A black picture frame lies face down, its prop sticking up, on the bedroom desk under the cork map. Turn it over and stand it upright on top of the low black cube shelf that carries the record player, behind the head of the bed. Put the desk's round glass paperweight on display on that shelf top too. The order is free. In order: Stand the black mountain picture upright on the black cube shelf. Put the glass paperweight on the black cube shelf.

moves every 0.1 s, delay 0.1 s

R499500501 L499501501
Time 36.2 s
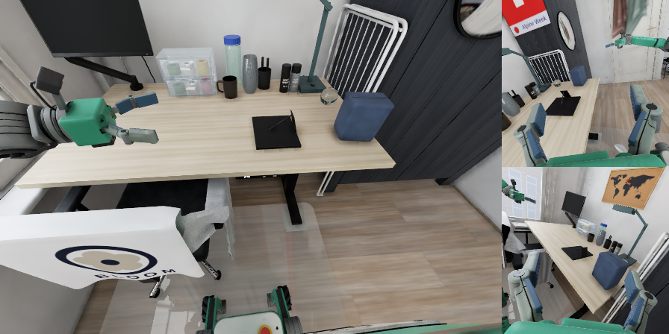C548 R637555323422507562562495578116e657576213 L457551325594507532532502405116e353511252

B500497502
B501489507
B503479514
B505468520
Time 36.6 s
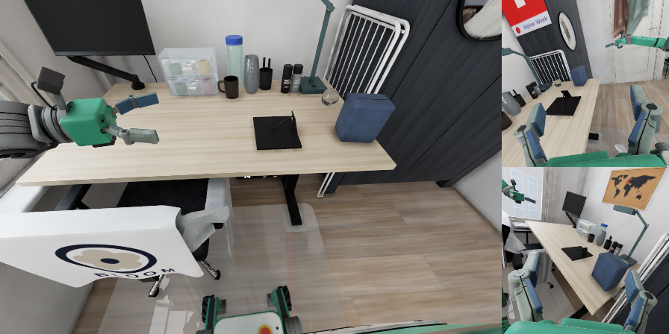C548 R638554323422507562562495578116e657576212 L458551325594507532532502405116e354511254

B507458526
B508450532
B510445536
B511440539
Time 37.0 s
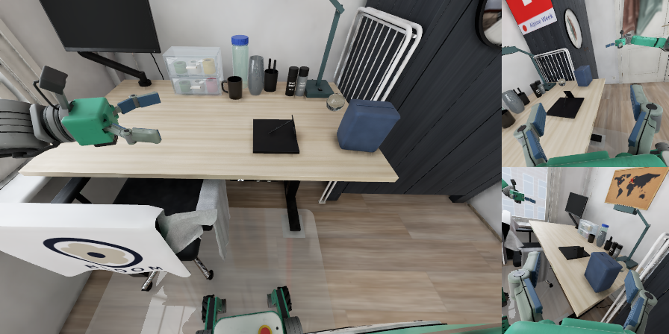C548 R639554323422507562562495578116e656576209 L459551324594507532532502405116e353511254

B511437541
B511436542
B511436542
B510438542
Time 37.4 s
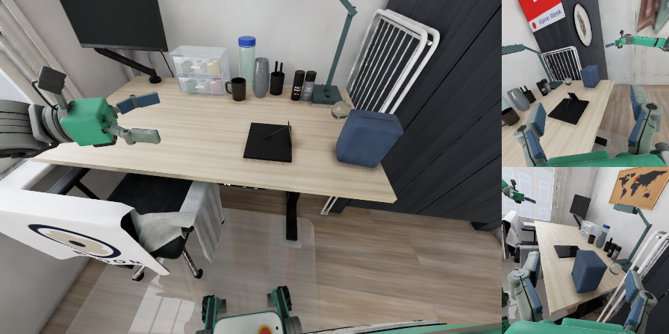C548 R639555323422507562562495578116e654576209 L458551324594507532532502405116e351511254

B509442539
B509446535
B509453531
B507461525
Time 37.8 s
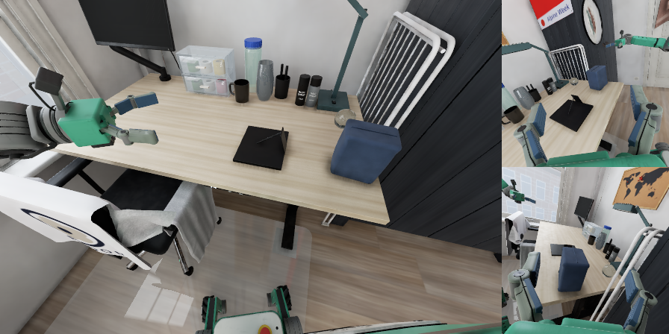C548 R637555323422506562562495578116e652576210 L457550324594508532532502405116e349511253

B504471519
B502482513
B501493506
hold
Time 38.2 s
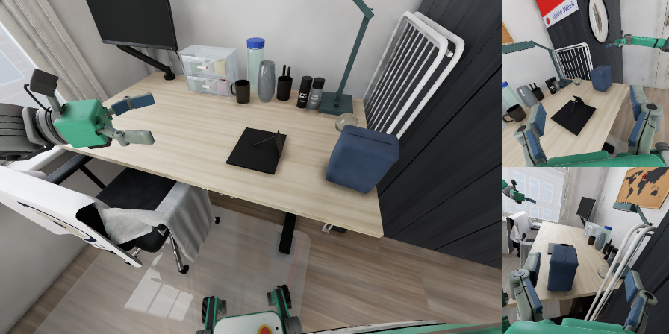C548 R635555322422506562562495579116e653576211 L455551324594507532532502405116e349512250

hold
hold
hold
hold
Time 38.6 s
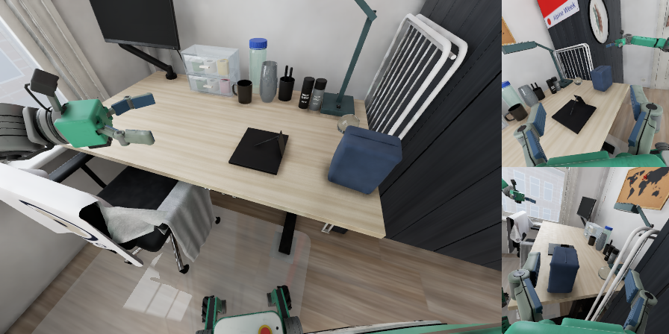C548 R636554322422507562562495578116e656576211 L455551324594507532532502405116e351512250

hold
hold
hold
hold
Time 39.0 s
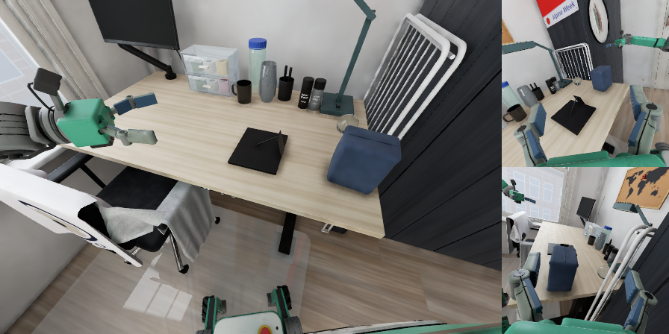C548 R637555322422507562562495578116e656576211 L456551324594507532532502405116e352511251

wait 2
R497498503
R494494506501499501500
R491491510501499503500e505492508
R489488513501499503500e506489509
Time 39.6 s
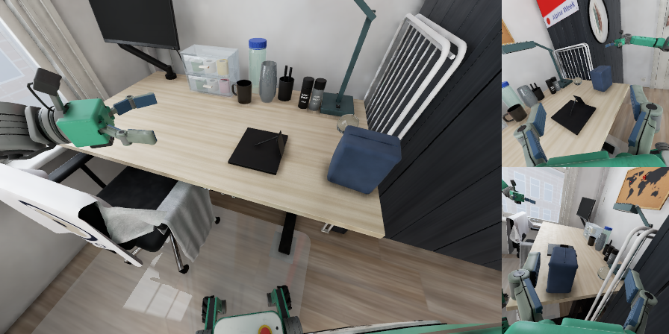C548 R636553324421506562561495579116e656575213 L456551324594507532532502405116e352511251

R486486515501498503500e507488513
R484484519501498505500e508486516 L499501500
R481482523500499506500e508484518
R478481525499499506500e508481521
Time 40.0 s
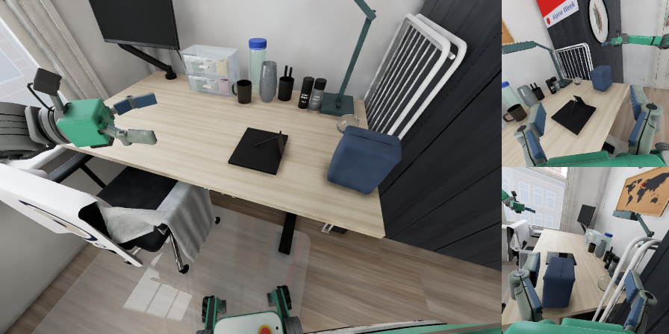C548 R631548329420501560560497580116e659569218 L456551324594507532532502405116e352512251

R475481527499499506500e508478523
R473483530498499507500e508474526
R471484532496500507500e506473528
R468487534494501507500e504472530
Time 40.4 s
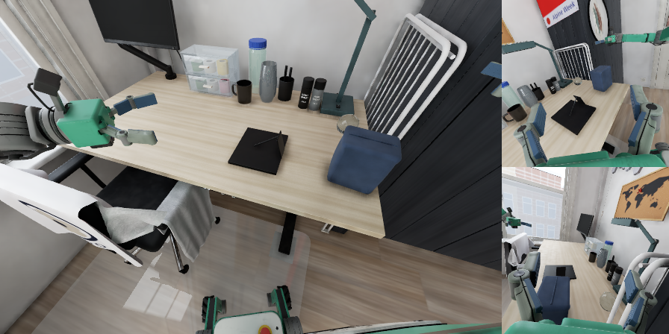C548 R621540341419494558558504581116e663559229 L456551324594507532532502405116e352512251

R466490536493502507500
R464497538491503506500
R463501538489504504500
R461509538487505503500
